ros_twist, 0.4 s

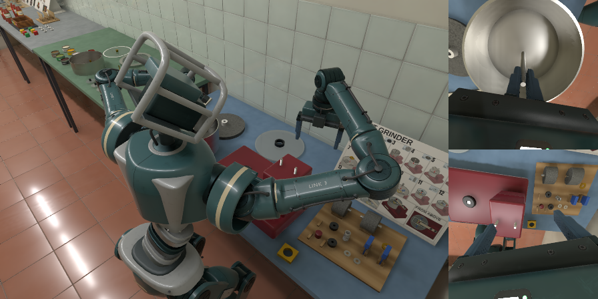R 399 -269 347, -1 0 -100, 18 -98 0, 110. L 404 284 202, -1 0 -100, -99 17 1, 12. Base. Camera -360 -504 952, 59 48 -65, 60 -80 -4

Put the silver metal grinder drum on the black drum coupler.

right_twist: {linear: {x: 0.000, y: 0.000, z: 0.000}, angular: {x: 0.00, y: 0.00, z: 0.00}}
right_gripper: {position: 0.110}
left_twist: {linear: {x: -0.013, y: -0.117, z: 0.132}, angular: {x: 0.00, y: 0.00, z: 0.00}}
left_gripper: {position: 0.000}
cmd_vel: {linear: {x: 0.000, y: 0.000}, angular: {z: 0.000}}
